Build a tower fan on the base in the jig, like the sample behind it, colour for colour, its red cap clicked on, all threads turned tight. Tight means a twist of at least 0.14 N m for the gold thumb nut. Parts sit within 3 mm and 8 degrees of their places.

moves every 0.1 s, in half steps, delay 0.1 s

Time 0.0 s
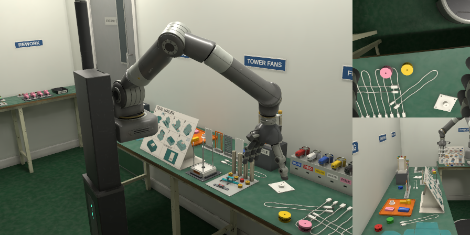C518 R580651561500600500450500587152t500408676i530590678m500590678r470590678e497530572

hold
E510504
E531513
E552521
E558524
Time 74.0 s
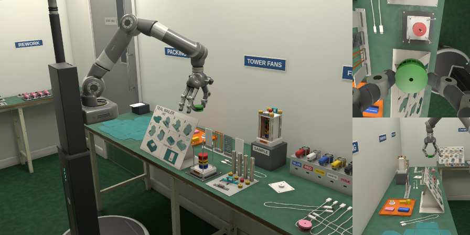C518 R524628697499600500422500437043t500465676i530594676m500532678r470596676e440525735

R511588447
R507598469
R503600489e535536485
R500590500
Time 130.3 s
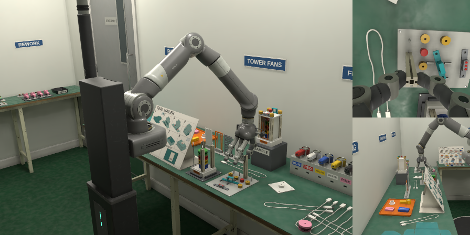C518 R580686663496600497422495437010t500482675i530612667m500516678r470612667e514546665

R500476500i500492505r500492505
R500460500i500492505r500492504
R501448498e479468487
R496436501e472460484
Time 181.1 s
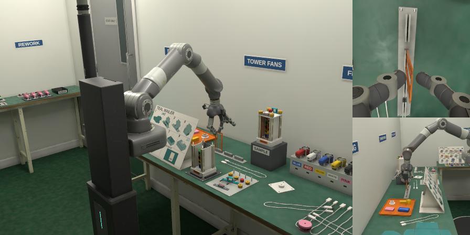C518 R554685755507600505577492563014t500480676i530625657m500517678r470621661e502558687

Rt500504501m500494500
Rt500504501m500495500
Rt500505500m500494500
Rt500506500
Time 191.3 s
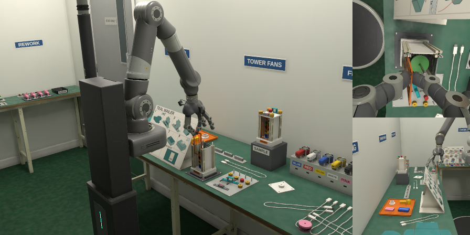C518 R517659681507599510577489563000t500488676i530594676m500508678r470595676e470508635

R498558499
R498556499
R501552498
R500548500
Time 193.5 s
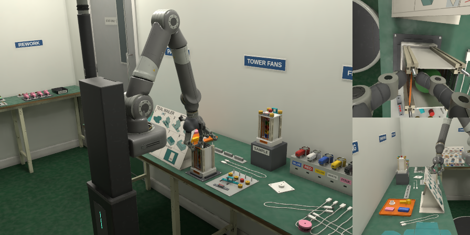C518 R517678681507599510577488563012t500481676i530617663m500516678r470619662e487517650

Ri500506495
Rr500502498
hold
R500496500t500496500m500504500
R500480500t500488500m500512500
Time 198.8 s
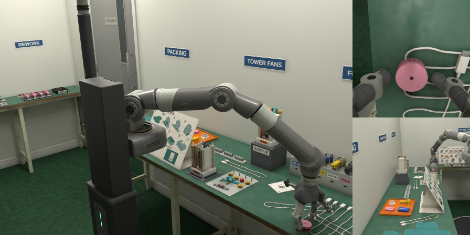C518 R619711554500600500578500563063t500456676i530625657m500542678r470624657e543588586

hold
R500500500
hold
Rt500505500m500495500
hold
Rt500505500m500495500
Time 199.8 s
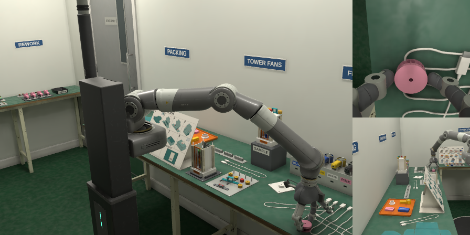C518 R619712554500600500578500563050t500462676i530625657m500535678r470624657e543589586

Rt500505499i500498502m500492498r500498502
Rt500509498i500493506m500486496r500494505
Rt500512497i500493506m500483495r500493506
Ri500492506r500492506
Ri500492506m500483495r500492506
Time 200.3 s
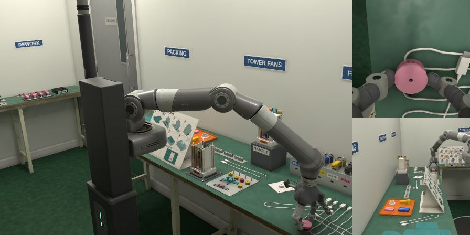C518 R619712554500600500578500563045t500464676i530620661m500533678r470620661e543589586

Ri500492506r500492506
Ri500492505r500492505
Ri500492505r500492505
R500496500i500492505r500492505
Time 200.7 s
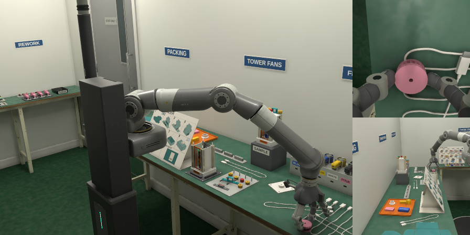C518 R619712554500600500578500563045t500465676i530612667m500533678r470612667e543589586

R500482500i500492505r500492505
R496464505i500492504r500492504
R481452525i500495502r500493503
R463450551i500497501r500494502
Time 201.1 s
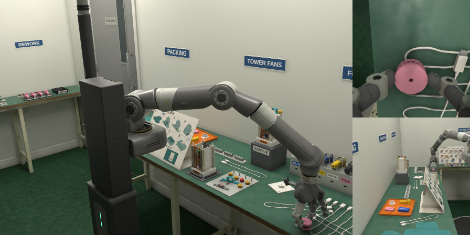C518 R619708554500600500578500563045t500465676i530600674m500533678r470601674e542585586

R450456572i500496501
R442462582
R440466583
R440468583
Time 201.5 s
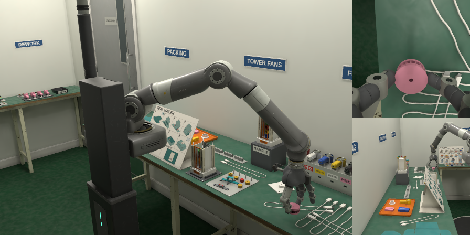C518 R609698569500600500578500563045t500465676i530595676m500533678r470594676e538564594

R439470585
R441470585
R441470585
R439472585
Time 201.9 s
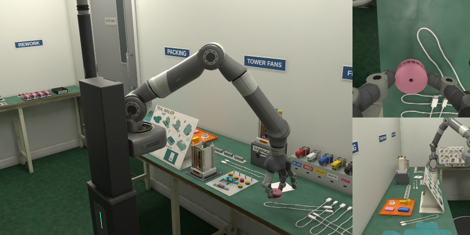C518 R595691587501600500577500563045t500465676i530594676m500533678r470594676e532548604

R440472583
R442470584
R441470585
R439472585
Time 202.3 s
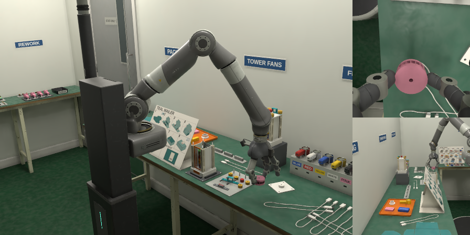C518 R584686604501600500578500563045t500465676i530594676m500533678r470594676e523536614

R440472583
R440470583
R441470585
R441470585
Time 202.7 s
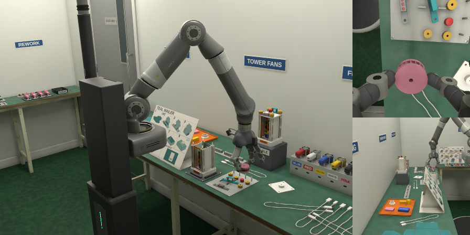C518 R569679625500600500578500563045t500465676i530594676m500533678r470594676e513527625

R439472585
R439472585
R442472584
R442470584
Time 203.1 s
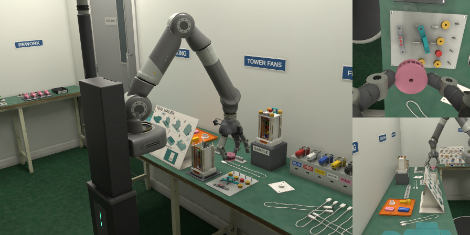C518 R555672644500600500578500563045t500465676i530594676m500533678r470594676e502520633

R439470585
R439472585
R439474585
R442474584
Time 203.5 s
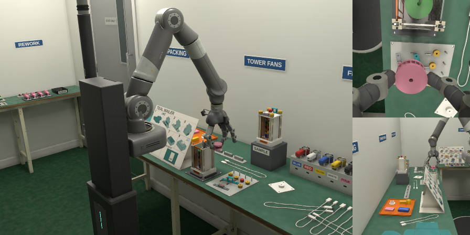C518 R542666663500600500578500563045t500465676i530594676m500532678r470594676e490516640

R445480579
R451488570
R464498549
R480506527
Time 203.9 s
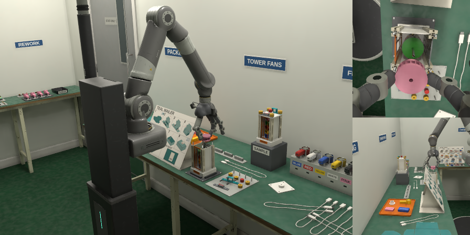C518 R529661680500600500578500563045t500465676i530594676m500532678r470594676e482514644

R494506511
R499502502
hold
hold
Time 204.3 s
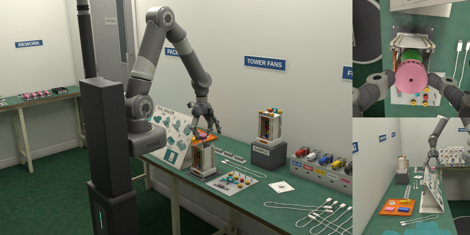C518 R527662684500600500578500563045t500465676i530594676m500532678r470594676e481514646

hold
R502504501
R502508501
R502510501
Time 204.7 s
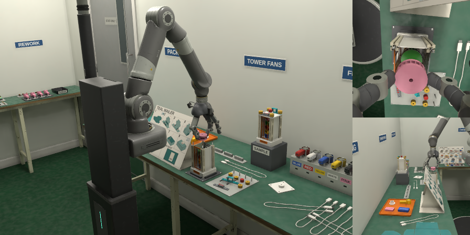C518 R527662684500600500578500563045t500465676i530594676m500532678r470594676e482514646

R502510501
R500510500
R500510500
R500510500
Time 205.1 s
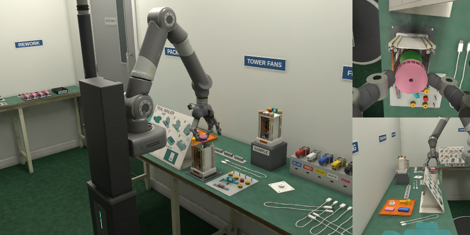C518 R527665684500600500578500563045t500465676i530594676m500533678r470594676e483515647

R500508500
R501508498
R499508497
R500506500
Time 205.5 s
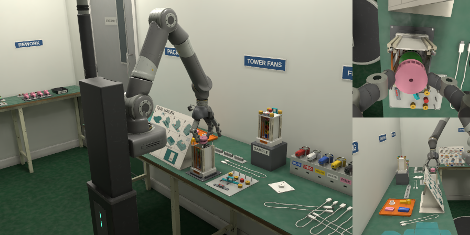C518 R527667684500600500578500563045t500465676i530594676m500533678r470594676e484516648

hold
hold
hold
R498510499
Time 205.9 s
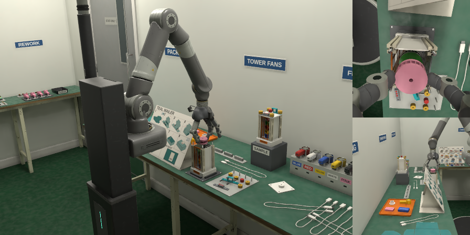C518 R527668684500600500578500563045t500465676i530594676m500533678r470594676e485516649

R498520499
R500522500
R500518500
hold
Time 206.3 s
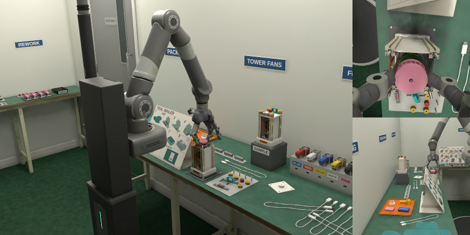C518 R527671684500600500578500563045t500465676i530594676m500533678r470594676e487518650

R500502500
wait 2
Rt500506499m500491498
Rt500501500m500499500
Rt500498500m500501500
Rt500497500m500502500
Rt500496500m500503500
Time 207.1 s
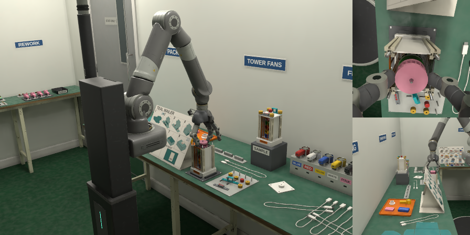C518 R527672684500600500578500563047t500464676i530594676m500534678r470594676e488519651

Rt500494500i500509496m500505500r500509496
Rt500496500i500519490r500519490
Ri500518490r500518490
Ri500516490r500516490
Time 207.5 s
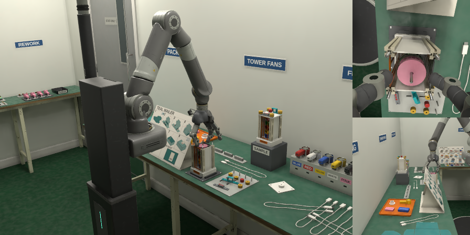C518 R527672684500600500578500563056t500459676i530603672m500539678r470603672e488519651

Ri500513491r500513491
Ri500510492r500510492
Ri500506495
Ri500503497r500503497
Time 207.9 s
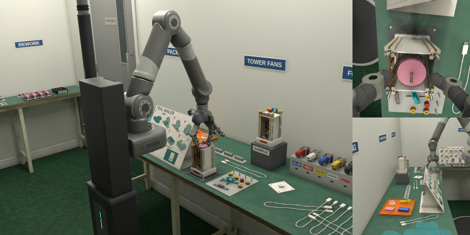C518 R527672684500600500578500563058t500458676i530620661m500539678r470621660e488519651

Rr500504496
Ri500501499
R500488500r500505496
R501468498500502500500
R521460488500504500500r500503497
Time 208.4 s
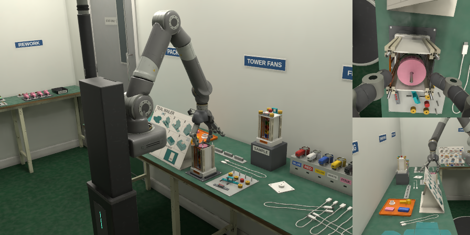C518 R527671684500600500578500563058t500458676i530625657m500540678r470622659e487518651

R557468471500508500500e503494484
R586490458500512500500
R597516453500514500500
R595532452500514500500
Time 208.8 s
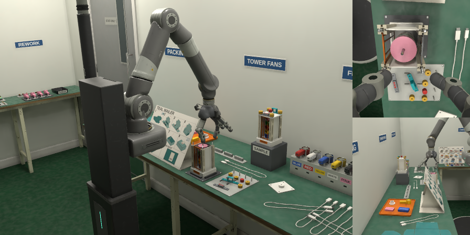C518 R538665678500600500581500559058t500458676i530625657m500540678r470625657e488517647

R592538453500512500500
R590542453500510500500
R590542453501510498500
R590542453499510497500
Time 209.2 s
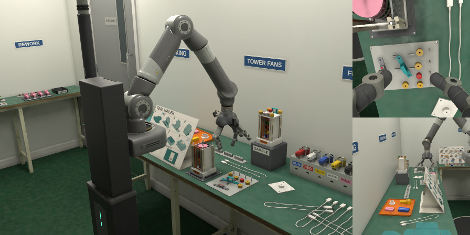C518 R559673668499600500586501551058t500458676i530625657m500540678r470625656e503525647

R590542455499510497500
R590542455501510498500
R592542453501510498500
R590540453501508498500
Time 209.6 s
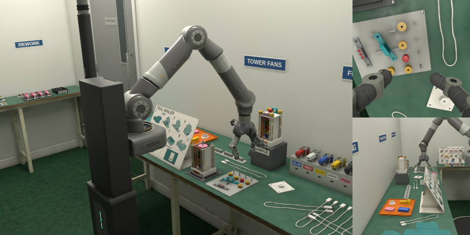C518 R579683658499600500590501544058t500458676i530625657m500540678r470625656e518537645

R590540455501508498500
R592542455499510497500
R590544455499512497500
R587542456501512496500
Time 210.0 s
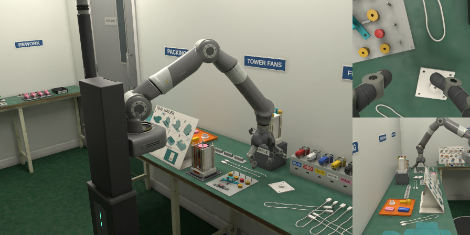C518 R597691649499600500592501538058t500458676i530625657m500540678r470625656e532552640

R579538460501510496500
R564532469501506498500
R541524480
R522514491
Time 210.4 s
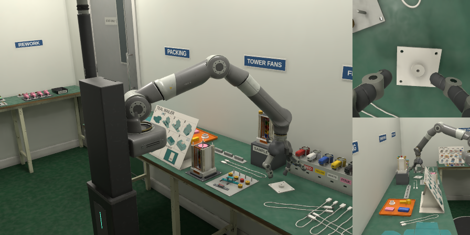C518 R616701638499600500595501530058t500458676i530625657m500540678r470625656e541568635

hold
R500500500501502498500
R499498502
hold
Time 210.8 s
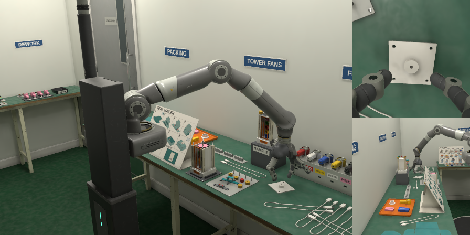C518 R619703637500600500596500530058t500458676i530625657m500540678r470625656e542572634

hold
R500508500t500504500m500496500
R500514500t500505500m500495500
R500518500t500505500m500495500
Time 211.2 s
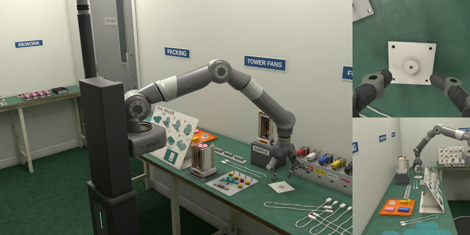C518 R619703637500600500596500529057t500459676i530625657m500539678r470625656e542572634

R500518500t500505500m500495500
R498520499t500505500m500495500
R500520500t500504499i500499501m500495499r500498501
R500518500t500503500i500499500m500498500r500500501
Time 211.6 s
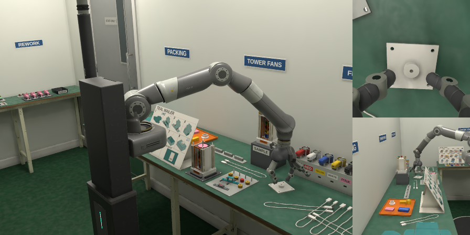C518 R619707637500600500596500529045t500464676i530625657m500533678r470625656e543575634

R500518500t500504499i500499501m500495499r500499501
R500516500t500499500i500501499m500501500r500501499
R500514500t500500501m500501500
Rt500500501
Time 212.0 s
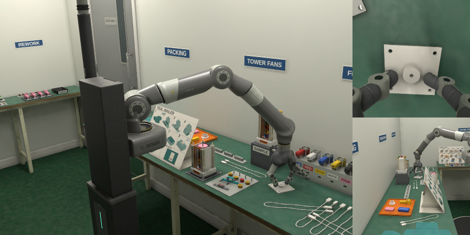C518 R619711637500600500596500529038t500468675i530624657m500529677r470624657e544578634

hold
hold
hold
Rt500505500m500497501
Rt500506499m500496500
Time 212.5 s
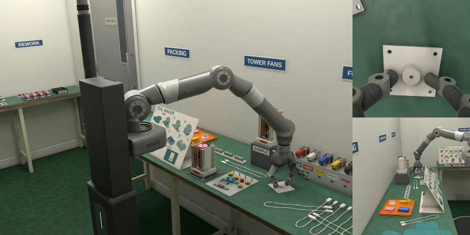C518 R619712637500600500596500529040t500468676i530625657m500530678r470624657e544579634

Rt500506499m500495500
Rt500506500m500495500
Rt500505500m500495500
Rt500505500m500495500
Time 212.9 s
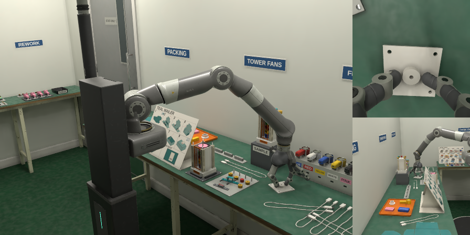C518 R619712637500600500596500529029t500474676i530625657m500526678r470624657e544579634

Rt500501500m500499500
Rt500504499i500498502m500494498r500499502
Rt500507497i500493506m500488496r500496503
Rt500511496i500493506m500483494r500493506
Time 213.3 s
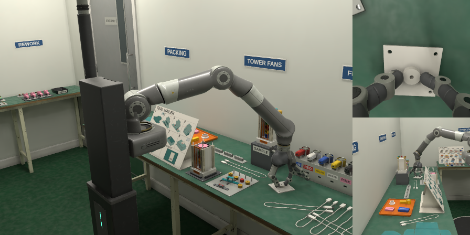C518 R619712637500600500596500529024t500476676i530624657m500523678r470624657e544579634

Ri500492506r500492506
Ri500492506r500492506
Rt500511496i500492506r500492506
Ri500492505r500492505
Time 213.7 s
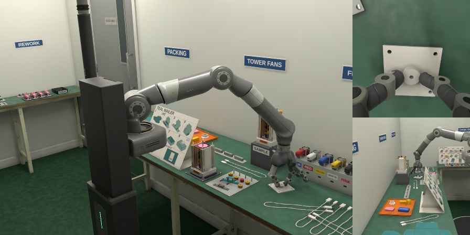C518 R619712637500600500596500529022t500477676i530614665m500522678r470615664e544579634

Ri500492505r500492505
R500498500i500492505r500492505
R500482500i500492505r500492505
R495462502498498499500i500492505r500492504
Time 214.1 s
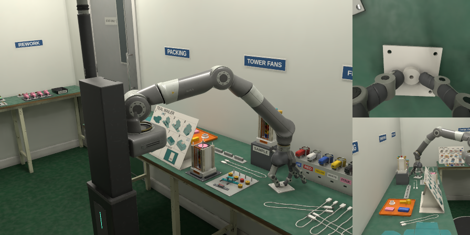C518 R619712637500600500596500529022t500477675i530604672m500522678r470605671e544579634

R479440512498496499500i500494503r500492504
R459426522500494500500r500493504
R439426530500492500500
R424436537499488502500i500498501
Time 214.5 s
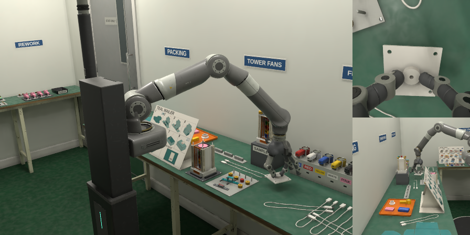C518 R613698640501600500594499533022t500477675i530597676m500522678r470596675e540566636

R418446542499488502500
R415450543499490502500
R414454542499490502500
R413456544499490502500
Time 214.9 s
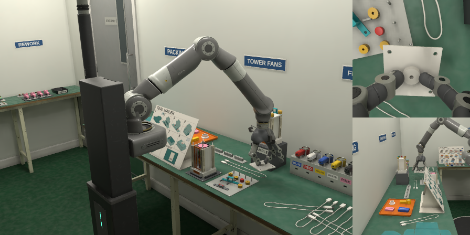C518 R597687648501600500592499540022t500477675i530596676m500522678r470595677e528547640

R413458544499490502500
R413456544499492502500
R413456544501492503500
R413456544501490503500
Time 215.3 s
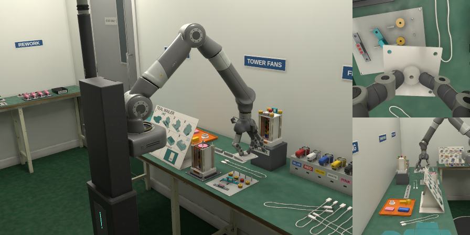C518 R576676659502600500588499547022t500477675i530595676m500522678r470595677e515533644

R414458542499490502500
R413458544499490502500
R413456544499490502500
R413456544499492504500
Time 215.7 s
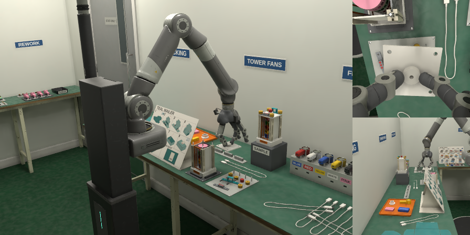C518 R559668668502600501585498553022t500477675i530595676m500522678r470595677e500522645

R413458544499490504500
R415460545499488502500
R421462540500490500500
R431468535499492502500
